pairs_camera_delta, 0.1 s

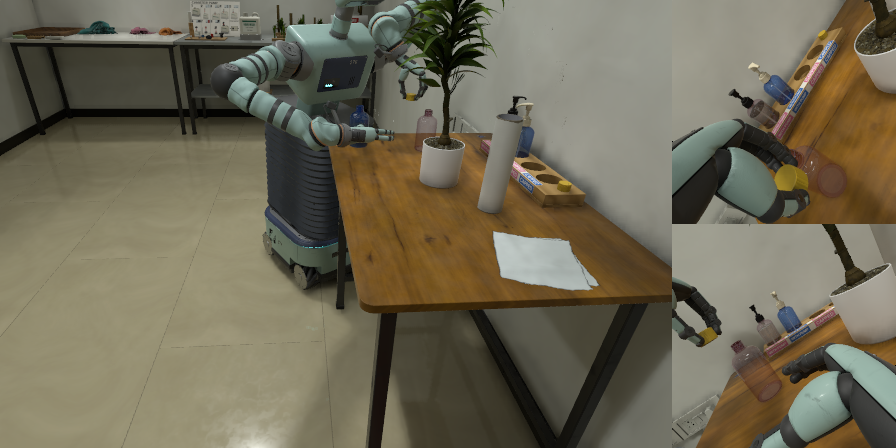R 120 -272 1244, 46 -24 86, 88 25 -40, 80, tips 13 -7 104, 18 85 105, 4 86 105. L 223 -382 1257, -2 87 49, -97 -14 20, 22, tips 13 -22 104, 20 -56 105, 5 -58 105. Base. Camera 1180, 2 -87 -49

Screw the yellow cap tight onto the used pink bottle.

R: position x=+46 y=+3 z=-3 rotation rx=+0.0 ry=+2.6 rz=+1.5 grip=+1 thumb thumb_x=+0 thumb_y=-1 thumb_z=+0 index index_x=+0 index_y=+0 index_z=+0 middle middle_x=+0 middle_y=+0 middle_z=+0 | L: position x=+18 y=+3 z=-3 rotation rx=+0.1 ry=-2.2 rz=-1.2 grip=-15 thumb thumb_x=+0 thumb_y=-13 thumb_z=-4 index index_x=-1 index_y=+4 index_z=-1 middle middle_x=+0 middle_y=+7 middle_z=-3
